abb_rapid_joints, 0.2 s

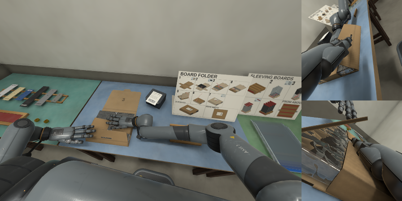R joints 54 11 -96 80 43 -3 13, 378 276 770, -1 43 -90, 1 90 43, 29, tips 58 103 74, 33 144 96, 6 153 102, -22 144 98. L joints -42 36 38 112 102 -88 -90, 234 466 826, 16 -15 -98, -43 88 -21, 29, tips 58 -103 74, 33 -143 96, 6 -154 100, -22 -145 95. Torso joints 670. Base. Head 12 50. Camera 122 13 1420, 63 14 -77, 21 -98 0
T_ROB_R: MoveAbsJ [54.1,10.7,-96.0,80.0,43.2,-3.4,12.9], vmax, fine, tool0;
T_ROB_R: g_MoveTo 28.5;
T_ROB_R: Set_thumb [57.8,103.0,74.4];
T_ROB_R: Set_index [33.4,143.6,95.8];
T_ROB_R: Set_middle [5.6,152.5,102.0];
T_ROB_R: Set_ring [-21.8,143.7,97.9];
T_ROB_L: MoveAbsJ [-42.1,35.9,38.2,111.7,101.7,-87.7,-90.5], vmax, fine, tool0;
T_ROB_L: g_MoveTo 29.2;
T_ROB_L: Set_thumb [57.7,-102.9,73.9];
T_ROB_L: Set_index [33.4,-143.0,96.1];
T_ROB_L: Set_middle [5.6,-154.2,100.3];
T_ROB_L: Set_ring [-22.0,-145.4,95.4];
Set_torso [669.6];
Set_base [0.0,0.0,0.0];
Set_head [12.1,50.1];

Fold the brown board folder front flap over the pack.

T_ROB_R: MoveAbsJ [55.9,9.0,-98.4,77.5,44.8,-4.8,13.3], vmax, fine, tool0;
T_ROB_R: g_MoveTo 13.6;
T_ROB_R: Set_thumb [56.6,103.3,74.5];
T_ROB_R: Set_index [32.5,137.3,103.0];
T_ROB_R: Set_middle [5.6,146.1,108.8];
T_ROB_R: Set_ring [-21.8,141.0,99.9];
T_ROB_L: MoveAbsJ [-38.7,39.9,34.6,107.7,100.6,-88.7,-82.8], vmax, fine, tool0;
T_ROB_L: g_MoveTo 28.6;
T_ROB_L: Set_thumb [57.3,-103.1,74.1];
T_ROB_L: Set_index [33.1,-143.0,96.1];
T_ROB_L: Set_middle [5.6,-154.2,99.3];
T_ROB_L: Set_ring [-22.1,-144.9,96.0];
Set_torso [668.5];
Set_base [-0.1,0.0,0.0];
Set_head [11.9,50.0];
